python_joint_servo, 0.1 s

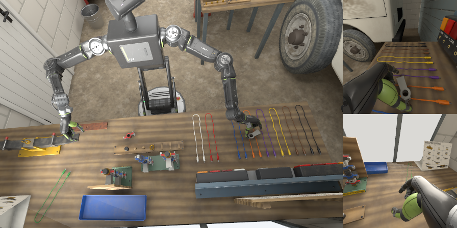R joints 37 76 -34 111 55 -62 78, 515 -381 208, 26 36 -90, 82 -58 1, 27, tips 15 17 124, 15 76 125, 6 44 74, -10 40 66, -21 39 60. L joints 64 59 -82 59 36 -69 143, 541 645 64, 47 21 -85, 41 -91 0, 62, tips 15 6 125, 15 -99 126, 6 -43 74, -10 -40 66, -22 -39 59. Torso joints 440. Base. Camera 871 242 1167, -41 -7 -91, 6 99 -11
right.servo_j([0.653, 1.328, -0.592, 1.945, 0.952, -1.075, 1.366])
right.gripper.move(0.027)
right.move_thumb(0.015, 0.017, 0.124)
right.move_index(0.015, 0.076, 0.125)
right.move_middle(0.006, 0.044, 0.074)
right.move_ring(-0.010, 0.040, 0.066)
right.move_little(-0.021, 0.039, 0.060)
left.servo_j([1.114, 1.033, -1.427, 1.032, 0.627, -1.212, 2.493])
left.gripper.move(0.062)
left.move_thumb(0.015, 0.006, 0.125)
left.move_index(0.015, -0.099, 0.126)
left.move_middle(0.006, -0.043, 0.074)
left.move_ring(-0.010, -0.040, 0.066)
left.move_little(-0.022, -0.039, 0.059)
torso.move(0.440)
base.move(0.000, 0.000, 0.000)

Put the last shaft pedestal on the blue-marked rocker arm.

right.servo_j([0.654, 1.327, -0.592, 1.944, 0.952, -1.075, 1.366])
right.gripper.move(0.028)
right.move_middle(0.006, 0.044, 0.075)
right.move_ring(-0.010, 0.041, 0.067)
left.servo_j([1.084, 0.997, -1.424, 0.942, 0.625, -1.143, 2.478])
left.gripper.move(0.058)
left.move_thumb(0.015, 0.004, 0.125)
left.move_index(0.015, -0.098, 0.126)
left.move_little(-0.021, -0.039, 0.059)
